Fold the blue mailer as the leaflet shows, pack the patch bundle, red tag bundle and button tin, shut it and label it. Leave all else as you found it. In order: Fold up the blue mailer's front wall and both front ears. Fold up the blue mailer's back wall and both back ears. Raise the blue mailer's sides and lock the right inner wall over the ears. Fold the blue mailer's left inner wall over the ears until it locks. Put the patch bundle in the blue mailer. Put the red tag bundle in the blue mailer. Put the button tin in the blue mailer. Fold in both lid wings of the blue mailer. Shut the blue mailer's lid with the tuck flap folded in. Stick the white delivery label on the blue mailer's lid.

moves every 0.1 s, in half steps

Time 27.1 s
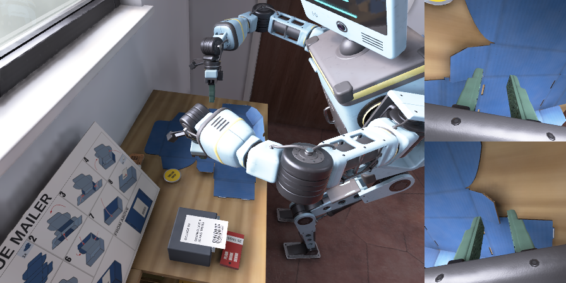C544 R509666481506593463508536593034e560605555 L503668406512593536508463593035e553604336

R487530471515494479500 L495530532479506480500e464504579
R488520474523494477495 L494520529472506481494
R490512478526494476500 L492510525470506480500
R491510480526494476493 L492512521470504480493
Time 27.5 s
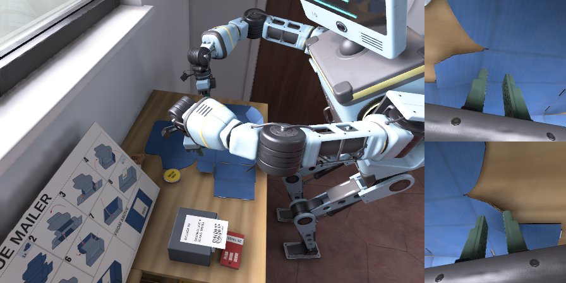C544 R506671475524595478508521598023e550606538 L502673412527595518508480598022e546605355

R488512486526496473500 L491512518471504478500
R488510486523498474500 L492512516473502479500
R494508491514498485500 L495506511484502488500
hold
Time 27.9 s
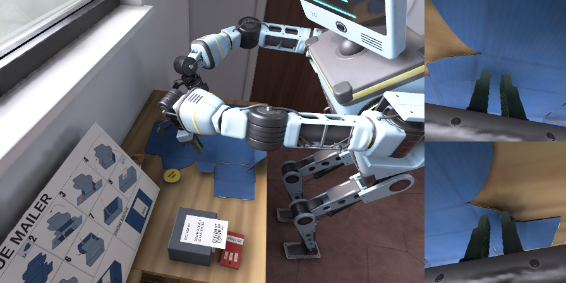C544 R504673472540591493508504600016e543608521 L500675416541591500508496600015e543610376

R502498501502500501500
R500498500500500500484 L498500499500500500485
R498500499500500500500
hold
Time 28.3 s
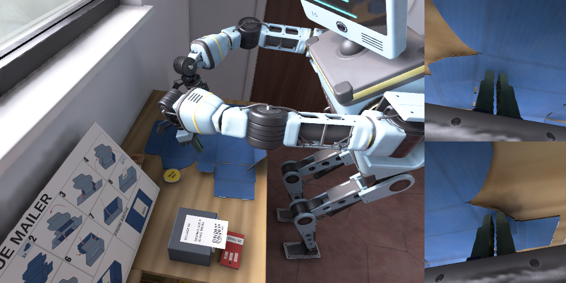C544 R504673473540591494508504600005e543608520 L500675416541591500509496600006e543610377

R500500500
hold
hold
R506484506495502509520 L506484483505498508520
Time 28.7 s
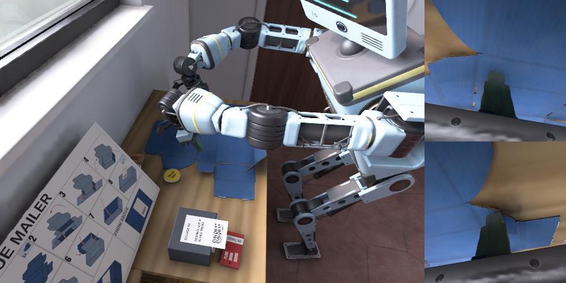C544 R504673473540592493508504600000e543608520 L500675415540591500509496600000e543610377

R513470510490504517529 L510472464511496516529
R515470509487504525500 L510476452519494523500e518456378
R514486504484504530517e531474575 L510492450521494527519
R511492505481504531500 L508498449523494528500
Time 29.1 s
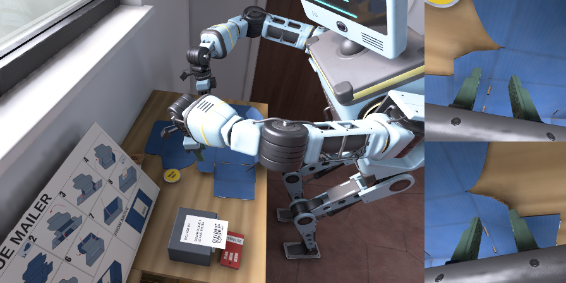C544 R507668474520596482509516598039e549602536 L502671405523596514506484599039e547602353

R510492506481506531509 L508500449524494529509
R510498506481506531500 L507504450526494527500
R510506506481504528500 L507510455525496525500
R507526504481502516500 L504530470519498514500
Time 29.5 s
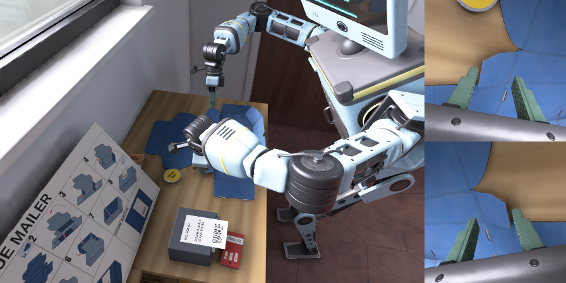C544 R509668475500595470508530595048e557602551 L504672396505595531507469595048e558603329

R502542501482502506500 L502544489516498505500
R498532492485500502500 L497530512514500499500
R498506480486500501497 L499504525515500498497
R497488475487500499500 L502484527514502497500
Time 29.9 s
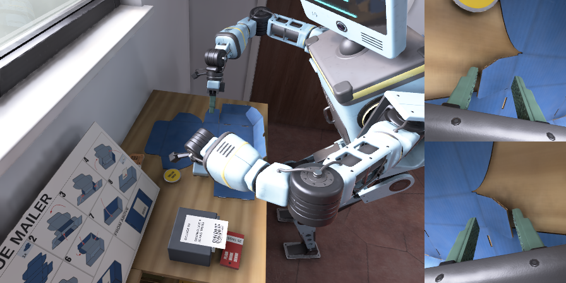C544 R509673473497590458507543590045e559608554 L504677398503590543507457590045e559609326

R496484476489496495488 L503476523509502494500
R493484477496494488500 L496474526503506488490
R489488479504492482494 L493478526494508482484
R489496484512492480500 L494490522484508481500e464484560
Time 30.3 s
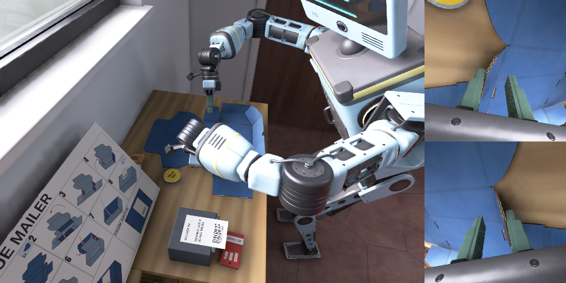C544 R508670468508590457507542590030e556608549 L503672403514590541506457590030e556609331

R490504489521492480495 L493500515475508483495e464480567
R493506493526492481500e463482430 L494504510470508484500e464486574
R493506493529494480495 L493504507470506484496e468490576
R493508493529496480500 L493508507470504484500e470496580
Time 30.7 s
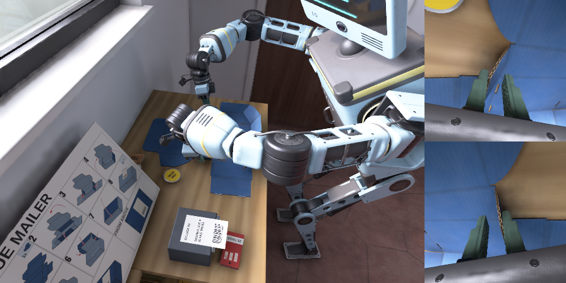C544 R506671467524594476508523597020e548606535 L502673405528594521507476597021e548605347

R491510492527496479496 L492510509471504482495e472504588
R490510489525496478500 L492512514470504480500e477514599
R490510489522498479500 L492510514474502482500e482518599
R495508492516498486500 L497508510483502490500
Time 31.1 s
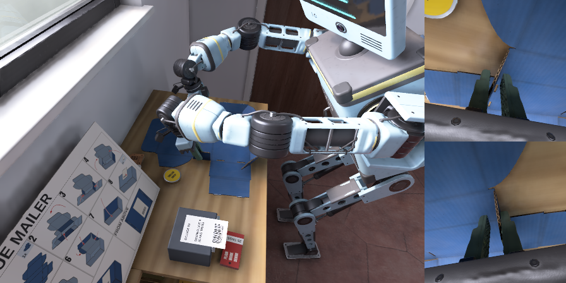C544 R504673465540592493508505600016e542608516 L500674408540591502507495600016e543608367

hold
hold
R500500500500502500484 L499500497500500500484
hold
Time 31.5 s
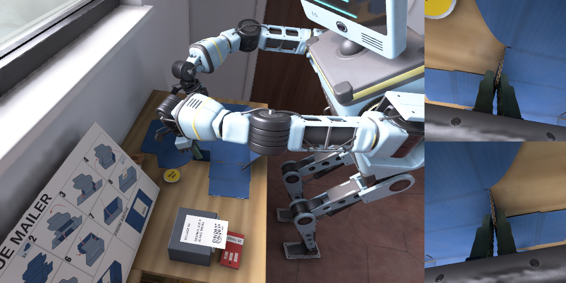C544 R504673464541591494508503600003e542608513 L500675408541591501508496600003e543608370

hold
hold
hold
hold
R501498505495498516500 L503498495505500515500
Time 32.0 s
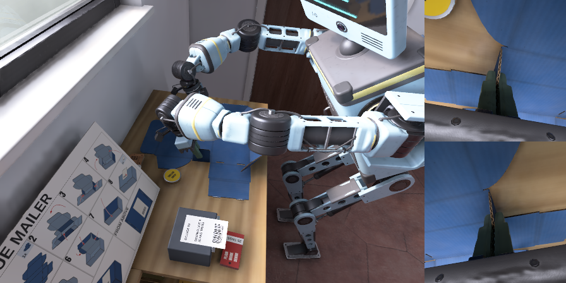C544 R504673464540592493508504600002e542608513 L500675408540592501508495600002e543608370

R505494508488496530500 L507494493515502530500
R507492507487494537500 L508494491519504535500
R507492507485492540500 L508494491521506539500
R508490510481490550500 L506490490524508545500
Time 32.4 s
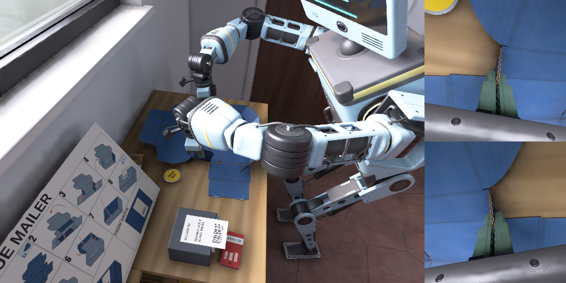C544 R506671465512598482501518598002e547602530 L502673406514598516513482597002e548602349

R507488511478486555500 L507488488529510553500e552480389
R504488512475480557500 L507488488532516555500
R502488513473472556500 L507488488533520553500
R499488513474468554500 L507490488532522552500
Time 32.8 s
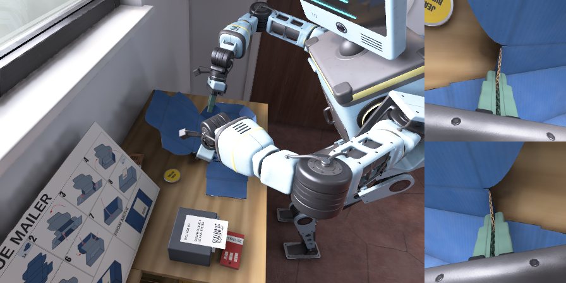C544 R506668467477589460475534591002e557602551 L504670405481589542534466588002e560602326

R499490513474464554500e554524568 L506490490529526553500
R497488512475462553500 L505488491527530552500
R495490511480462549500 L505488491525530548500
R494490510485464540500 L501490494517528541500
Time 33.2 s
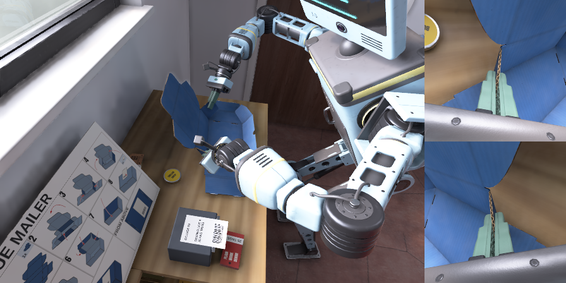C544 R505666469463567436439534572002e569609564 L505668403465567565563466570002e573611312

R492492509489468533500 L499490495511526535500e530540478
R489494510491470530500e525550517 L498492496509526531500e527552483
R490496508492468528500e522566511 L498494496508528529500e522558490
R493500507493468526500e518568504 L498494496508530526500e518558497
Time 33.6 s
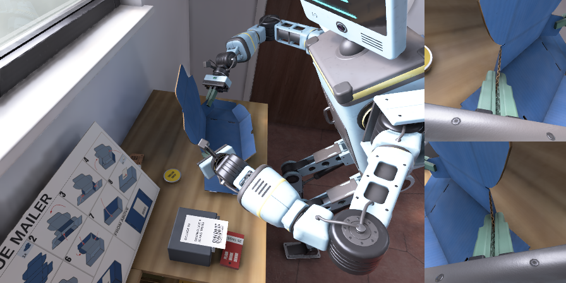C544 R504664471467553422418525552002e574620568 L505666402466553578581475553002e579622308

R494498506494466525500e512566496 L499494495505532526500e514560504
R494500506496456526500e502572482 L498498496505540526500
R494504506497446528500e487566468 L496500495504552528500
R495504504497442531500e468542460 L496500495502560532500
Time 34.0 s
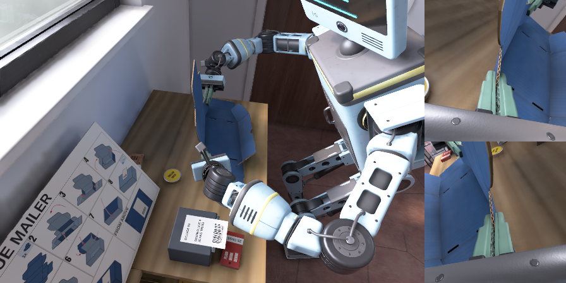C544 R503663472487542410402510519002e575635565 L504665402485542589597489521002e579634312

R496502502499438532500 L495498497501562533500
R496502500505438531500 L497500498496562533500
R497502498508440533500 L497500501491560534500
R498504496513442536500 L498502503489558538500
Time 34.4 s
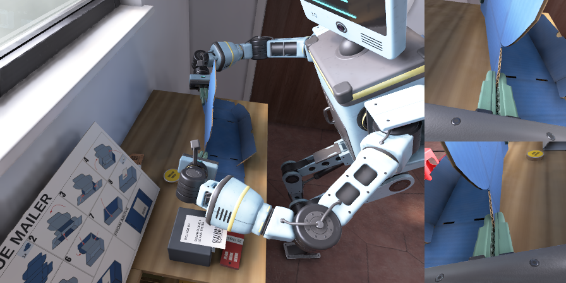C544 R502663472518543411405486473002e565639553 L504665401516543589596513476002e568638323

R499506497515444540500 L500504504484554542500
R505508496519452546500 L504506505481546547500
R509510496520460552500 L508508502479540553500
R514510497520468559500 L512510503480532560500e504476482
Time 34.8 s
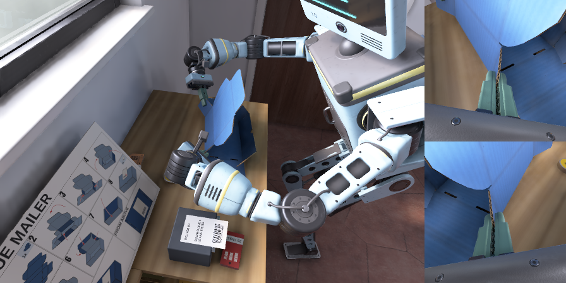C544 R503664471528561426430460441002e557635545 L505666403527561574572539442002e560635331

R517512499518476563500 L515510502482524564500
R520514498515484563500 L520512503483516567500
R522514499513488564500 L521512501485510566500
R516510500509494543500 L514508499492506547500
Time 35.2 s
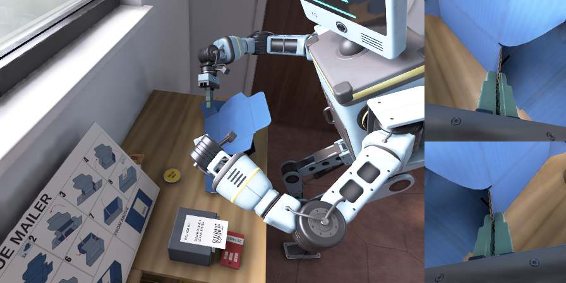C544 R508667470503576435461440430002e564633555 L509669403502576565541559430002e567633321

R506504501
R492500502498504480500e487492487 L490498497503496483500
R484496504493510454500 L482494496508490456500
R478490505490514440500 L480490495511486443500
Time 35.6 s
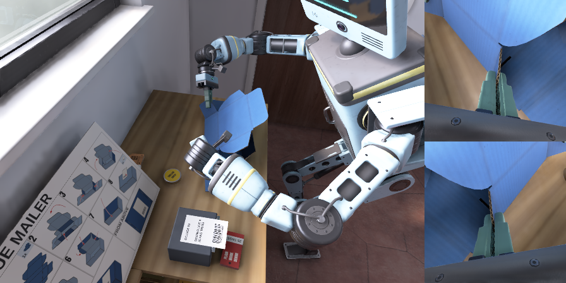C544 R506666470514571431449446433002e562633553 L507668403513571569554553435002e566633323

R481490505489518437500 L483488494512482442500e468498537
R485490505488526443500 L485488493514474446500e482502522
R490492505486534449500 L488490493516466451500e500512504
R493496507489542453500 L494494494517460457500e519518484
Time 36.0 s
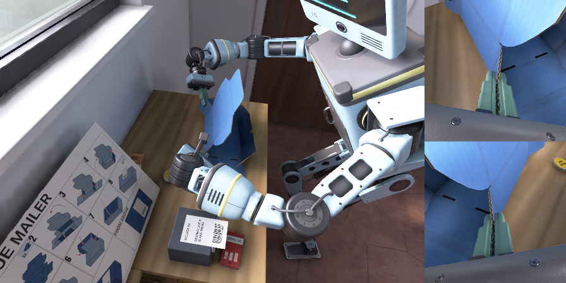C544 R503664471525553419419466453002e559635547 L504666402523554581583532455002e562635328

R494496506488546458500 L496494495515454460500
R500498504491552464500 L499496497511450467500
R503498502495556469500 L501498498508446472500
R506500501496556472500 L505500499507444474500
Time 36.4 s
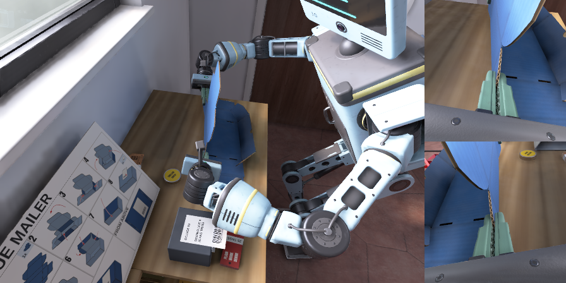C544 R503663472503541409401488491002e568639556 L504665401501542591599512494002e571639320

R507500500498556473500 L507500500504444474500e557486446
R505500499501558475500 L505500503500442477500
R505500496504558479500e532456543 L504500505496442479500
R505500496506548483500 L504502505494452482500
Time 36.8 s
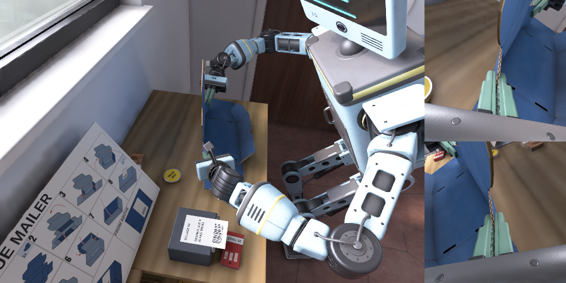C544 R504663472472543414406506533002e578635567 L505665402470543585593494536002e582635309

R505500496506534487500 L504502505494464487500
R502500497505528489500 L501504503495472490500
R500502496505526489500 L501504503495474490500
R501500494506526490500 L501504503495474490500
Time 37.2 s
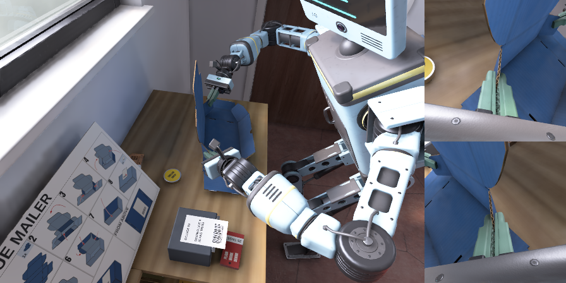C544 R505664471458548423416512554002e579626570 L506665402455548576582488556002e584628306

R501502494506524490500e496492500 L501504505493476489500
R501502494507524488500 L499504506492476486500e491506506
R499504495507524488500e495526490 L499506506492474486500
R497504493508526486500 L499508506492472486500e489530514
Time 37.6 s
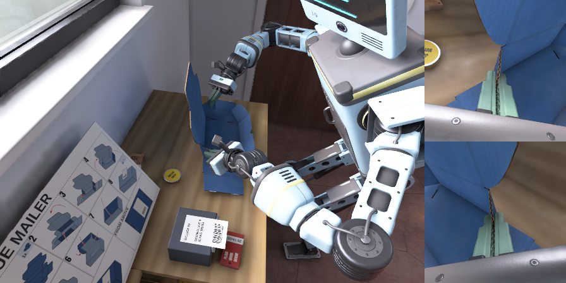C544 R505664470448556435430516570002e578627569 L507666403446555564568483572002e583627307

R496510491513538482500 L495510509486464480500
R494512487517548475500 L494512510482452475500
R492510486521552473500 L493510512480448471500
R491510488526550473500 L492512514478448470500
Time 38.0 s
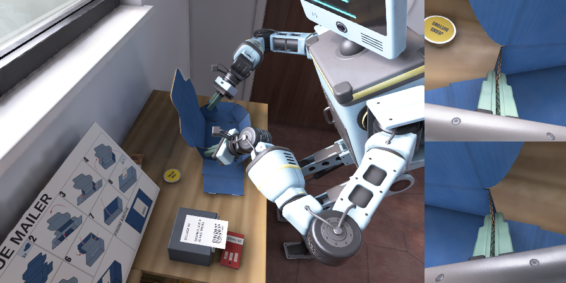C544 R505666468441570459458517589002e569632561 L506668405439569539539484590002e574633315

R489512487527550474500 L489512514474450473500
R488512486532548475500 L487512513471450471500
R488510486533548473500 L490510513471450471500e423484603
R491508488531544477500 L493506512473456474500
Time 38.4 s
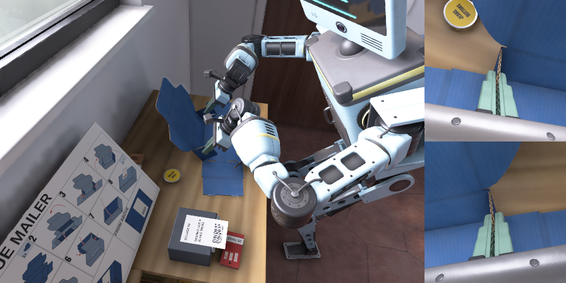C544 R502667464450586502501498600002e553631540 L504670409449586496496502600002e556632335

R497506493520526486500 L496502507483474482500
R499506502504504498500 L500504500497496493500
R502506508487482506500 L502504492514518504500
R503506514477466511500e541508579 L504504486525534508500
